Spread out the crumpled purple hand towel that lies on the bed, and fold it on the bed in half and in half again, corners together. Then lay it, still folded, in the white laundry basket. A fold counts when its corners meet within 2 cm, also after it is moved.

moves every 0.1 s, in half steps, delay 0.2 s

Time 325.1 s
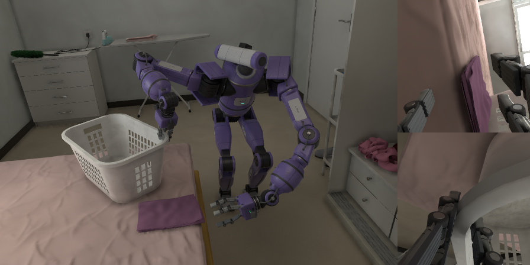C526 R444672596474588539414497450022e423586640 L507733506404517477483402496080e619673563

Re518462483
Re518462483
Re519462482
Re523462480
Re525462479
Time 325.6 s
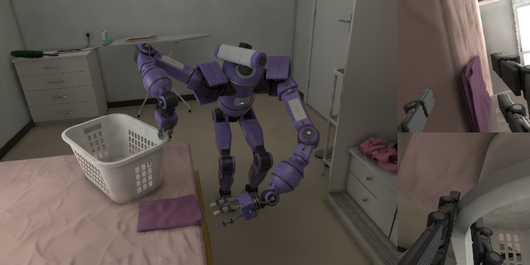C526 R444672596474588539414497450023e428575637 L507733506404517477483401496080e619673563

Re525464479
Re525464476
Re529464474
R509504499504500495500e520476474
R528502500507500496500e498504476
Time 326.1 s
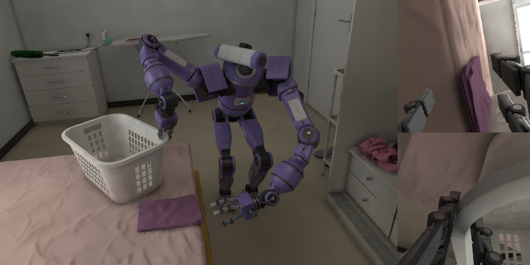C526 R444672596474588539414497450023e435564631 L507733506404517477483401496080e619673563

R547502501509502495500e482522473
R554502501509502495500
R555502503509500495500
R552500502510500494500e489518458
R549500501510502494500e520486447
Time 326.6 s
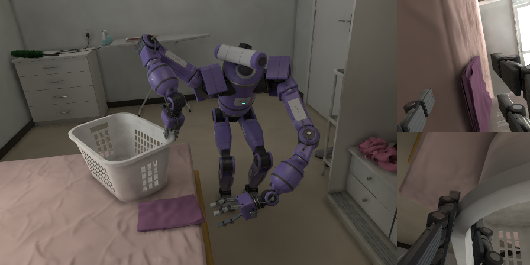C526 R454672596473586543413498451023e433567624 L507733506404517477483402496080e619673563

R545500502509502495500e560448437
R545500502509500495500e580434435
R532500500e563456449
R515500498e527486479
Re503500498
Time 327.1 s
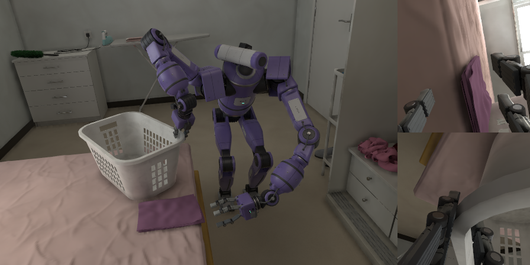C526 R465672597474584548413500451024e447556610 L507733506404517477483401496080e619673563

hold
R501500497504500495540
R499500498504498495540
R499500498502498496540
R500500500502498496540
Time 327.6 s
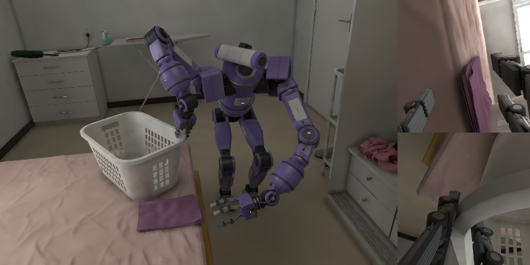C526 R466672597475584548412501452023e448555609 L507733506404517477483401496080e619673563

R500502500502500496539
hold
hold
hold
hold
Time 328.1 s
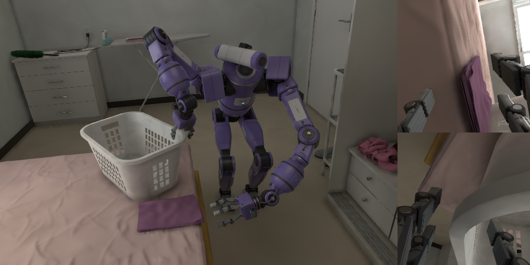C526 R466673597476584549413503452070e448556609 L507733506404517477483402496080e619673563

R504484491e490506511
R510462478e474516522
R515450470e460528523
R517448469e456538516
R516446468e456544507
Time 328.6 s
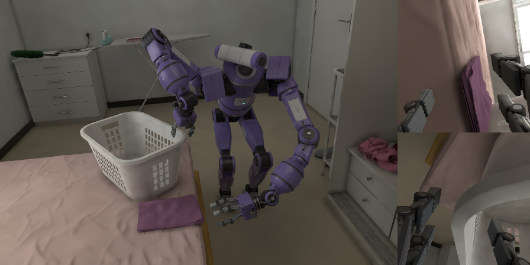C526 R468666593476584549413503452070e443559613 L507733506404517477483401496080e619673563

R514446469e462542499
R509460476e480526493
hold
R501496497
R500500500
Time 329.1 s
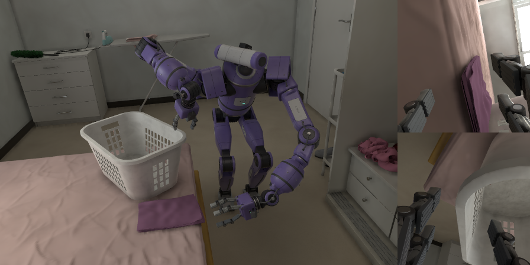C526 R471655586476584549413503452070e435567614 L507733506404517477483401496080e619673563

R500500500500500500510 L500500500500500500460
R479498487495500499500e496500516 L497502502500502500500
R445496465489500497500e485506539 L491502508
R422494450484500496500e490502546 L485502511500504500500
R416492447483500494500e487508545 L485504514
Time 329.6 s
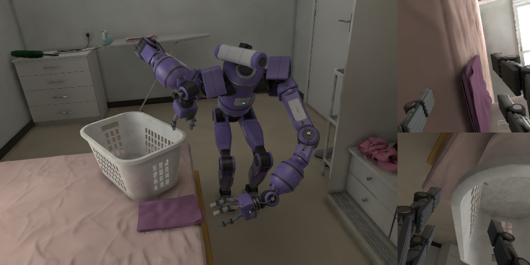C526 R466654583477586546413502452071e434567617 L506733506404517478483401496080e618673563

R425492442484500496500e483516531 L485502511500504500500
R438496434482500497500e486520508 L484504512
R461500421483500498500 L483502507500504500500
R484500410484500500500 L483502507
R501504400486502499500e481544435 L481502507500502500500
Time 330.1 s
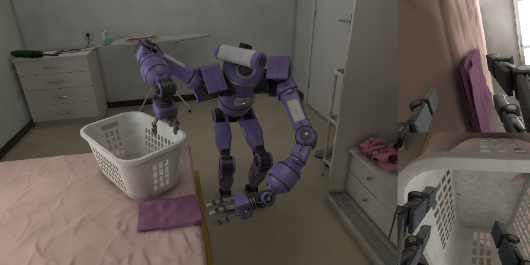C526 R448653566482593532412500452080e430572622 L502734509403517481483402497052e615673563

R509506393486504499500 L481504507500504500500
R515506394486504499500 L481502507
R519508398486504499500 L482504506500502500500
R524512403486504499500e480646414 L481502504
R528516409486504499500e501628414 L481500499
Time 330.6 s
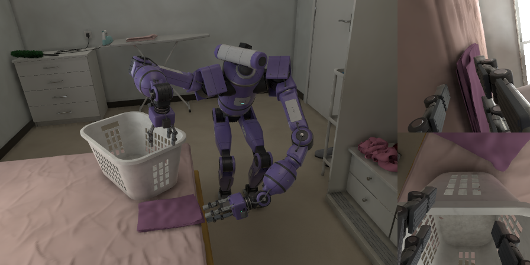C526 R450654538484597521411495455080e424593601 L497734511403517483483401497040e611674563

R533514414487504501500e518584420 L481500499
R535514417487506501500e527548431 L483498498
R528512437489504502500e523522452 L488500500
R513506471e511502480 L495500499
hold
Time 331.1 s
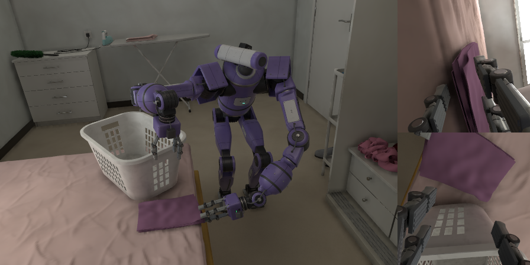C526 R458658517485598511409491460080e427615582 L492735511403517484483402497040e607675562

R500498500497500499500
L497502499500500500474
hold
hold
hold
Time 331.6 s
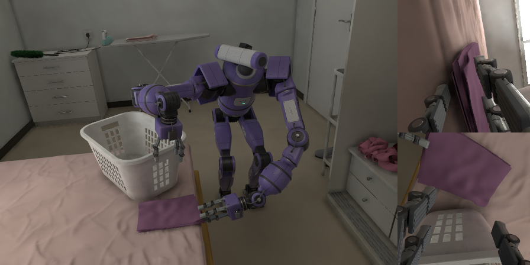C526 R458658516485598510409490460080e428614582 L492735511403518484483402497040e606674562

hold
L496494500499500503500
hold
hold
L493496500
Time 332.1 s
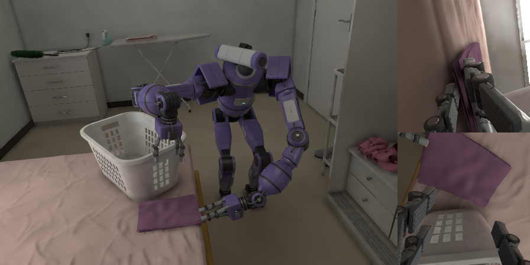C526 R458658516485598510409490460080e428614582 L492735511403518484482402497014e607674562

hold
hold
L491496501
L490496499499500503493
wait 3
L490494499499500503493
L490494499499500503494
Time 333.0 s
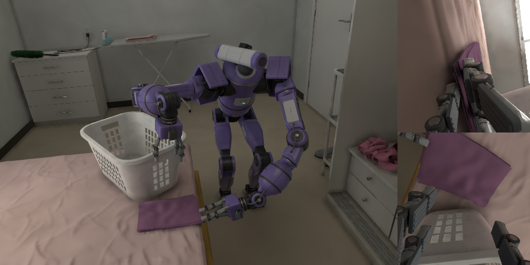C526 R459658516485598510409490460080e428614582 L492735511403518484482402497013e606674562

L490494499499500503494
hold
hold
hold
hold
L491492501
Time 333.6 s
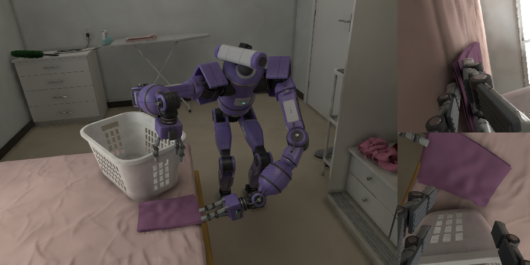C526 R459658516485598510409490460080e428614582 L492735511403518484482402497011e606674562

L493490500
L494488501
L496488500
L496490500499500503500
hold
hold
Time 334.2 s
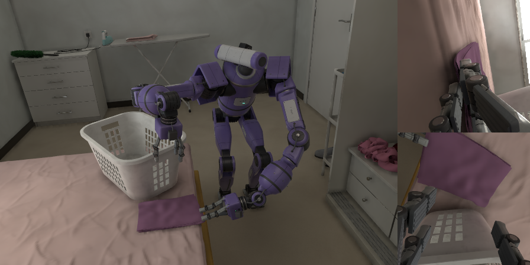C526 R459658516485598510409490460080e428614582 L492734511403518484482402497006e607674562

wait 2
L497496499
L500496500
L502496499501500502490
L506498499
L511502498
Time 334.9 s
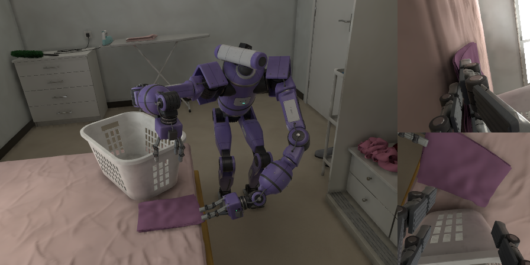C526 R458658516485598510409490460080e428614582 L492733511403517484483401497006e607674562

L514504496
L514502496
L517502497
L517502497
L517502497
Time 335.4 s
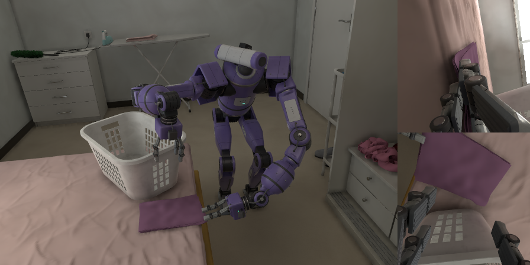C526 R458658516485598510409490460080e428614582 L496733510403517484483401497005e610673562

L514502496
L511500498
hold
L500500500
hold
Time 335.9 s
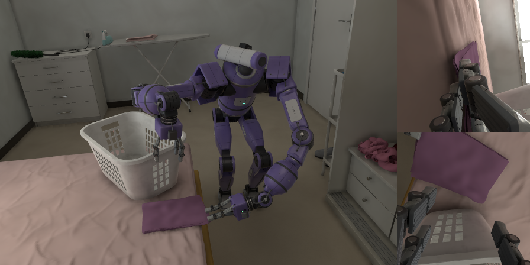C526 R458658516485598510409490460080e428614582 L499734509403517484483401497005e612673562

hold
L500502500500500500540
L502502499500500500540
L503504501500500500540
L503504501500500500540
L503504501500500500540
L502502499498500501534
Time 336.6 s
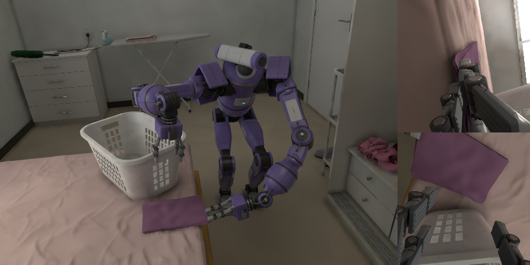C526 R458658516485598510409490460080e428614582 L499734510403517484483401497011e612673562

L502502499
L503504501
L503504501
L507504500
L528502504
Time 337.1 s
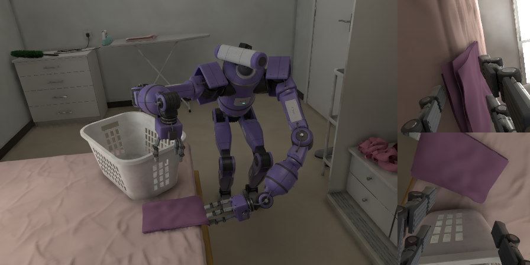C526 R458658516485598510409490460080e428614582 L500735510403517484484401498050e612674563

R502500499 L552502509
R505502497 L569498511e563486505
R509502492499500503500 L575494514501498497500e570478505
R517504485496502509500e510498482 L584488516499496491500e587470510
R526506480491504517500e515496475 L591484521499496487500e599462514
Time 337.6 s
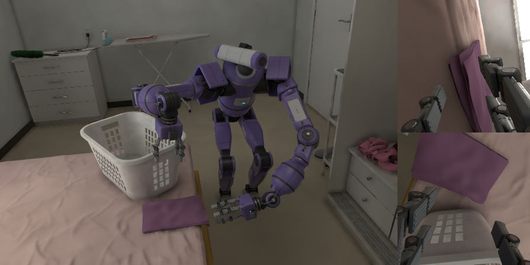C526 R459658515485598510409490460080e428615581 L512735512403517484483401498050e625671564

R531510477491504519500e520502467 L599480523498496485500e602454519
R534510475491504519500e524506463 L600478525498496485500e597448524
R536508474491504519500e528504461 L601476527498496485500e591444528
R535508473491504519500e531502461 L601478527498496485500e584442532
R535510473491504519500e532500460 L602478524498496485500e577440536
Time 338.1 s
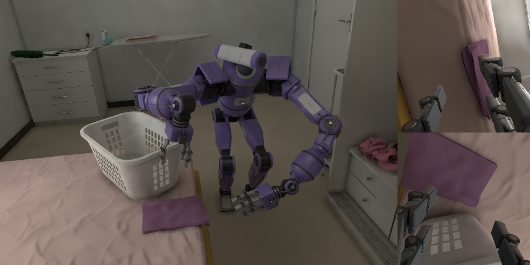C526 R467660509470595503410473465080e435615571 L538730518407529478470405498050e652659571

R537514476489504520500e535500461 L602478524498494485500e572436539
R542522480489502520500e539498459 L600476525498494485500e566434542
R545532485489502525500e545496458 L597474527497494483500e560432544
R550546490489502529500e556504449 L593474529499494482500
R555556495489502532500e567504445 L590474531498494480500
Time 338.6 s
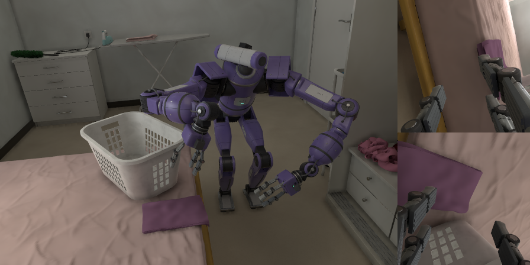C526 R477664503452588496417453471080e445615560 L566724525414543472456410497050e672641583

R557562502490502534500e578500443 L590474531497492479500
R558562503488502535500e591498442 L590470531497492479500
R558566503488502535500e606500443 L587472530498492480500
R554568505490502534500e616506448 L582476529498492480500
R546572510492502530500e613512459 L569480522497494483500
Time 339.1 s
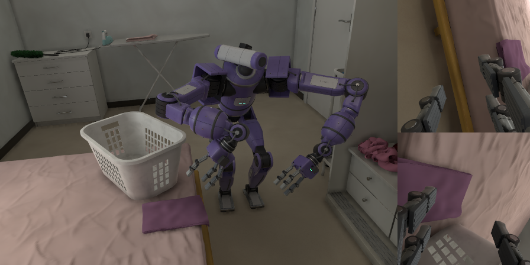C526 R492680503426567489436426480080e469616544 L590716534426557464440420496050e684622598

R537578516492500526500e609518469 L552484518498496489500
R527586522493500523500e602526477 L538492513500498493500
R520590526493500520500e605534485 L526496508
R515592526492500518500e592550495 L519496505501500497500
R516590528492500518500e576576504 L519496505500500496500
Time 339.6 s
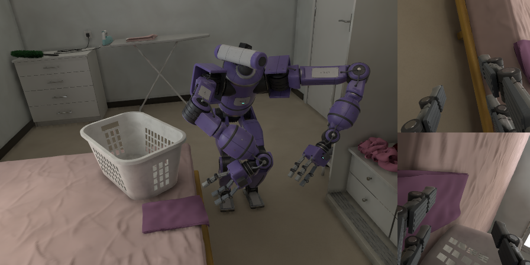C526 R503702507411543485459410488080e499622536 L606712539435564460432427494050e687611607

R515592530495500519500e564596514 L518496508
R514592529493498520500e561604525 L517496506499500498500
R516592528492498518500e560608535 L520496507499498498500
R515586526494500517500e555604542 L519496505498498497500
R510552517496500509500 L511498503
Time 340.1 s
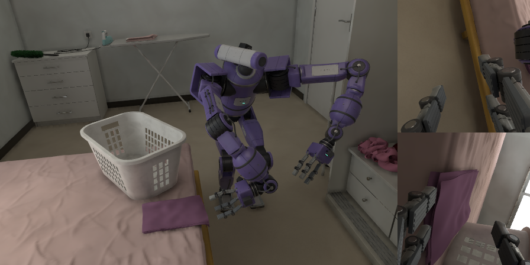C526 R507727514404524483477403495080e519648542 L611710541437566459430429494050e688608611

R503518505499498503500
hold
hold
R477500500499502498500
R456500500
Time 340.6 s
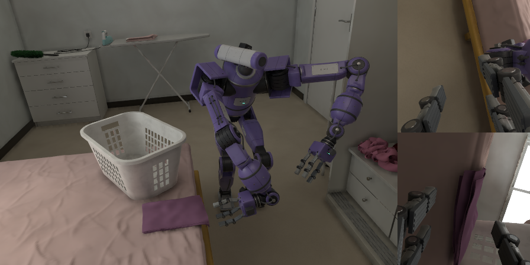C526 R508736517403517482484401497080e523657545 L613710542438566458429430494050e688608612

R446500499500504500500
R451500499
R456500500500504500500
R462498499e478490494
R471498498e485488495
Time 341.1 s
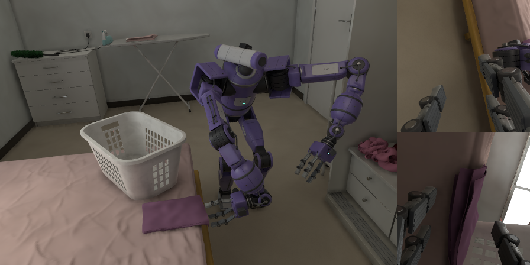C526 R497736517403517485483401498080e514655543 L613710542438566459429430494050e688608612

R476496498
R486492499
R495488499
R502484499
R505484501
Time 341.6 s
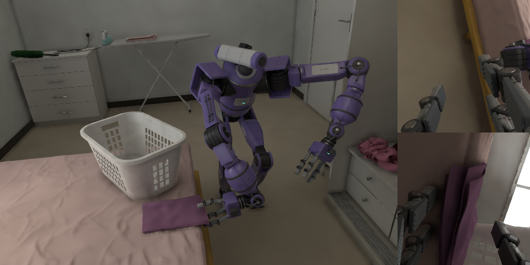C526 R491735516403517486483401498080e510652542 L613710541438566459429430494050e688608612

R507486500
R507486500
R507484500
R505484501
R503484501
